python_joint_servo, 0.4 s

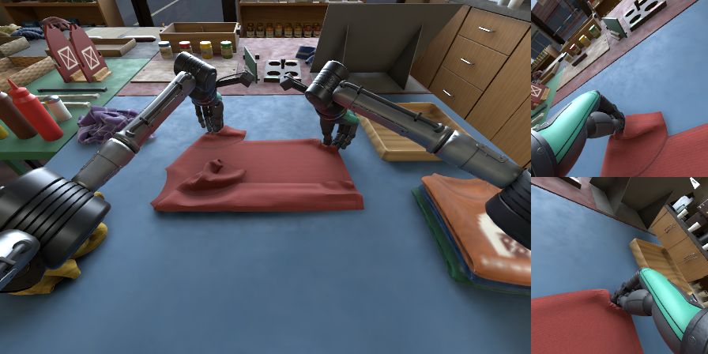R joints 90 26 -73 75 37 -93 84, 689 -167 15, 1 0 -100, 75 -66 1, 0, tips 13 55 121, 22 49 125, 2 49 125, -13 47 122, -28 49 109. L joints 82 12 -45 53 26 -73 36, 764 134 16, 0 -1 -100, -99 -15 0, 0, tips 13 -49 124, 21 -52 126, 2 -46 125, -13 -47 122, -28 -49 110. Torso joints 141. Base. Head 0 30. Camera 204 0 379, 70 0 -71, 0 -100 0
right.servo_j([1.571, 0.457, -1.271, 1.310, 0.642, -1.621, 1.465])
right.gripper.move(0.000)
right.move_thumb(0.013, 0.055, 0.121)
right.move_index(0.022, 0.049, 0.125)
right.move_middle(0.002, 0.049, 0.125)
right.move_ring(-0.013, 0.047, 0.122)
right.move_little(-0.028, 0.049, 0.109)
left.servo_j([1.433, 0.205, -0.786, 0.925, 0.459, -1.280, 0.623])
left.gripper.move(0.000)
left.move_thumb(0.013, -0.049, 0.124)
left.move_index(0.021, -0.052, 0.126)
left.move_middle(0.002, -0.046, 0.125)
left.move_ring(-0.013, -0.047, 0.122)
left.move_little(-0.028, -0.049, 0.110)
torso.move(0.141)
base.move(0.000, 0.000, 0.000)
head.move(-0.001, 0.525)

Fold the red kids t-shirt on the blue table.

right.servo_j([1.573, 0.454, -1.270, 1.302, 0.644, -1.619, 1.462])
right.move_thumb(0.019, 0.080, 0.107)
right.move_index(0.018, 0.029, 0.115)
right.move_middle(0.004, 0.039, 0.120)
left.servo_j([1.437, 0.202, -0.786, 0.916, 0.459, -1.276, 0.620])
left.move_thumb(0.020, -0.083, 0.105)
left.move_index(0.019, -0.032, 0.116)
left.move_middle(0.005, -0.037, 0.120)
left.move_little(-0.028, -0.050, 0.110)
head.move(-0.003, 0.525)
